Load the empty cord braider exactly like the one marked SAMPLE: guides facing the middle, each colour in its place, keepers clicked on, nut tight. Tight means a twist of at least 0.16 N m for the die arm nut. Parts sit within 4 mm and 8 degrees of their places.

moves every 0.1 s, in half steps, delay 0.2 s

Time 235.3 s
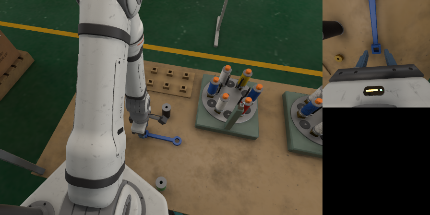C559 R478690338500600500479500402048e478538335

R500522500
R500544500
R500544500
R500530500
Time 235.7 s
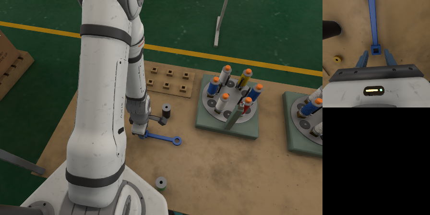C559 R478693338500600500479500402048e479540336

R500514497
hold
R500500500
R500500500500500500460
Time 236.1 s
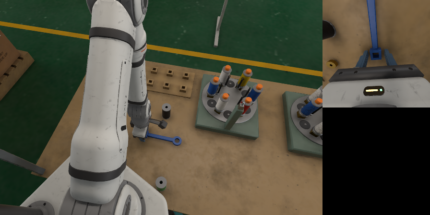C559 R478699338500600500479500402048e480547341

R500500500500500500460
R500500500500500500460
hold
R500500500500500500461
hold
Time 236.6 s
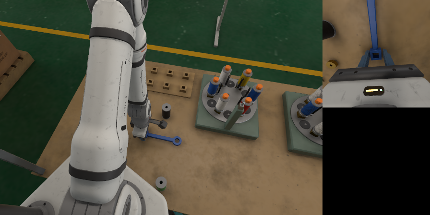C559 R478699338500600500479500402034e480547341

hold
hold
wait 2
R500478500
R501452501
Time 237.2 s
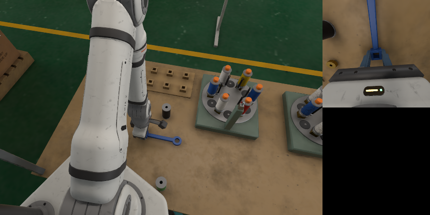C559 R478699338500600500479500402030e480547341

R511426501500494500500
R527408500500486500500
R552398501500474500500
R573396504500464500500
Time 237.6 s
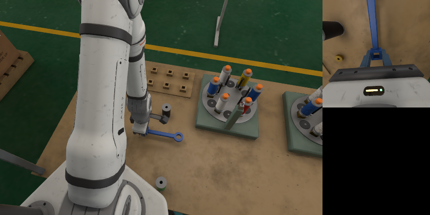C559 R480688338500600500482500402030e479538334

R592398506500456500500
R600398506499452499500
R603398506499450499500
R603398506500448497500
